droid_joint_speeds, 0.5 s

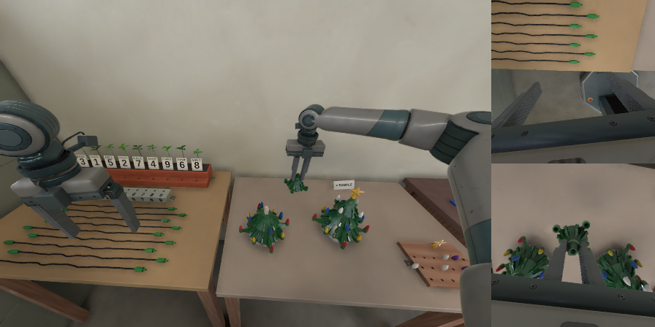R joints 104 45 -105 95 99 -84 58, 642 -293 928, 1 0 -100, -17 -99 0, 24. L joints 137 59 -123 134 112 -82 66, 416 301 1014, 0 0 -100, 0 -100 0, 128. Torso joints 630. Base. Camera 143 -11 1372, 81 -10 -58, -12 -99 0

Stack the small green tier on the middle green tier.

[0.15, -0.16, 0.09, 0.44, 0.14, -0.02, 0.67, 1.00, 0.00, 0.00, 0.00, 0.00, 0.00, 0.00, 0.00, 0.00, 0.000, 0.000, 0.000, 0.000]
